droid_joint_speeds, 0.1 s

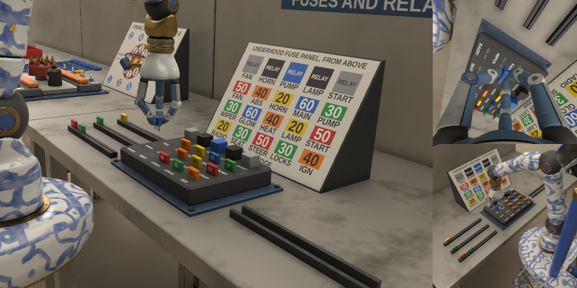R joints -9 8 3 114 0 59 12, 420 75 988, -4 0 -100, 100 -1 -4, 4, tips 0 -13 146, 6 6 144, -6 6 143. Torso joints 496. Base. Camera -113 -846 1258, 58 76 -29, 80 -60 3

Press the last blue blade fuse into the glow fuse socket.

[0.24, 0.04, -0.16, 0.09, 0.01, -0.07, -0.41, 1.00, 0.000, 0.000, 0.000, 0.000, 0.000, 0.000, 0.000, 0.000, 0.000, 0.000, 0.000, 0.000, 0.00]
